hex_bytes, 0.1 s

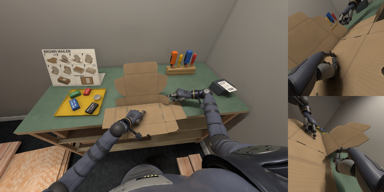R 215 570 459, -53 84 14, -81 -54 21, 0, tips 33 78 94, 28 110 122, 6 40 64, -10 38 58, -22 37 54. L -34 607 319, 16 95 28, -45 32 -83, 0, tips 33 -78 95, 29 -110 121, 6 -40 64, -10 -38 59, -22 -38 55. Base. Head -13 49. Camera 1475, 0 75 66, 100 0 0

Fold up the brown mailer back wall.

89D85F82380B7A2846FFF800800800800800800800800800800800800800800800800800800800800800FFF800800800800800800800800800800800800800800800800800800800800
